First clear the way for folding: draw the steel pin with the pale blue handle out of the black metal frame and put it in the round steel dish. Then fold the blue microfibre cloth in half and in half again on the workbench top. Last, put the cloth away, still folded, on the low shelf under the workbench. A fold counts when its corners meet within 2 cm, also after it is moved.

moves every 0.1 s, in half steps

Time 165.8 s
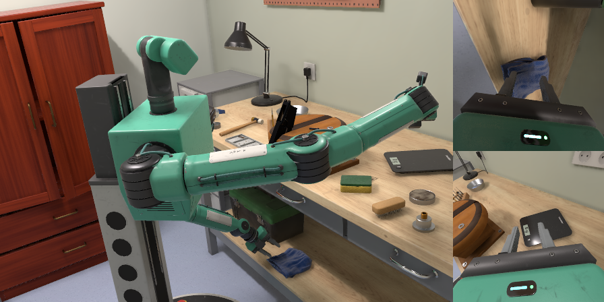C522 R630629590522550584597500475040e536613501 L523808693567573514571431516050e421711652

Le499498512
L500498500e496490538
Le494484554
Le497482554
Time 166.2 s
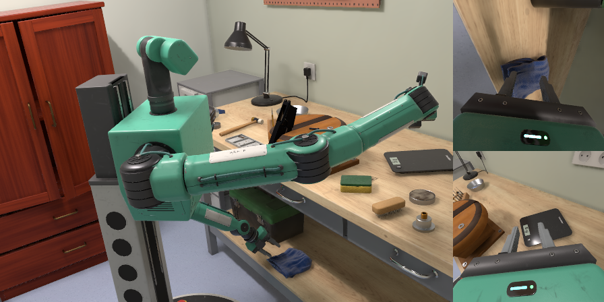C522 R630629591522550584597500475040e536613502 L523808693567573514571431516050e420709659

Le501486544
Le501488537
Le503490531
Le503490527
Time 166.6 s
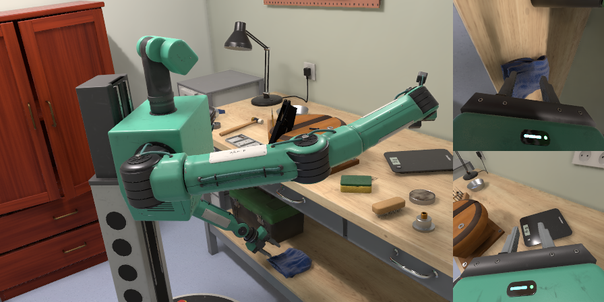C522 R630629590522550584597500475040e536613502 L523808693567573514571431515050e420706667

Le505492525
Le504492522
Le505494521
L500498500e505494518
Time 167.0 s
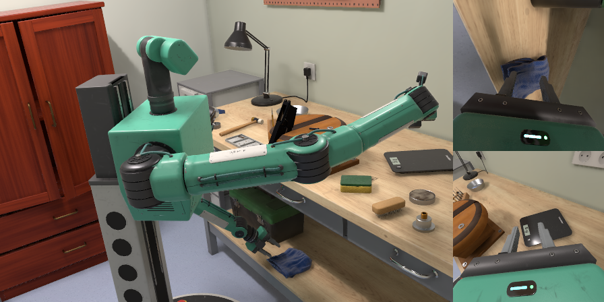C522 R630629590522550584597500475040e536613501 L523808693567573514571432516050e421704672

Le506494519
hold
Le506494519
hold
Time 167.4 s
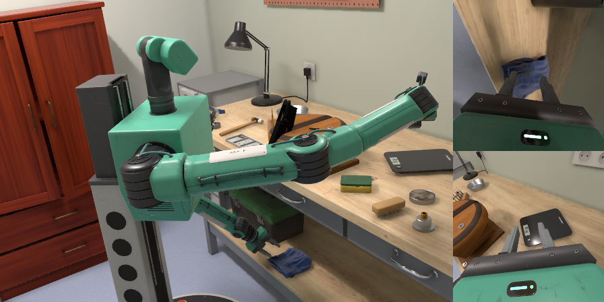C522 R630629590522550584597500475040e536613501 L523809693567573514571432515050e421703675

L500496500502500501500e507492522
L498494496499498504500e506490523
L497492493498496506500e506488526
L496490488498494511500e509484533
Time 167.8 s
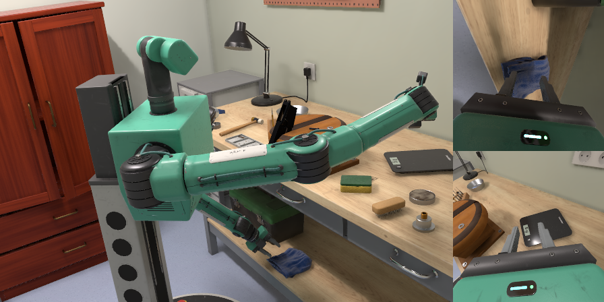C522 R630629590522550584597500475040e536613501 L523808692564575515573434517050e422701680

L494488481495492514500e510482538
L495486472493488517500e514482536
L495486465494484520500
L496486456494480520500
